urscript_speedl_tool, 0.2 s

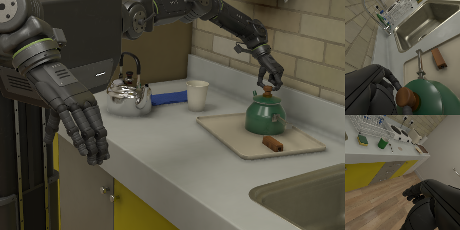R -125 289 728, 0 100 0, 84 0 -54, 81, tips 13 -10 103, 18 89 104, 3 90 105, -11 90 102, -24 88 86. L 334 488 1775, 0 100 0, -70 0 72, 18, tips 14 -18 90, 14 -59 91, 6 -38 53, -9 -35 47, -18 -35 43. Base. Camera 626, 1 31 95, 100 -4 0

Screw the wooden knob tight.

speedl(in_tool([0.001, -0.001, -0.002, 0.00, 0.00, 0.00]), a=5) # right
rq_move(0) # right
set_thumb([0.000, 0.000, 0.000]) # right
set_index([0.000, 0.000, 0.000]) # right
set_middle([0.000, 0.000, 0.000]) # right
set_ring([0.000, 0.000, 0.000]) # right
set_little([0.000, 0.000, 0.000]) # right
speedl(in_tool([0.000, 0.005, 0.002, 0.04, -0.02, -1.26]), a=5) # left
rq_move(188) # left
set_thumb([-0.002, 0.009, 0.000]) # left
set_index([0.001, -0.016, 0.001]) # left
set_middle([0.000, 0.005, 0.015]) # left
set_ring([0.000, 0.001, 0.011]) # left
set_little([-0.002, 0.001, 0.007]) # left
set_base([0.000, 0.000, 0.00])
